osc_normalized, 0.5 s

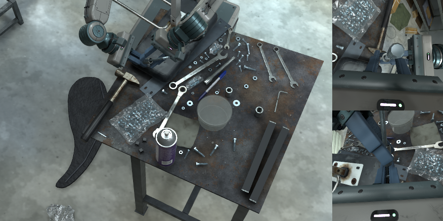R 666 139 146, -24 74 -62, 97 13 -23, 6. L 672 159 178, 45 -53 -72, 14 -75 64, 35. Camera 1512 605 1671, -42 -19 -89, -44 90 2

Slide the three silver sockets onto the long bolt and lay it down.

[0.000, 0.000, 0.000, 0.000, 0.000, 0.000, 1.00, -0.300, 0.284, -0.014, 0.194, -0.001, 0.059, 0.32]
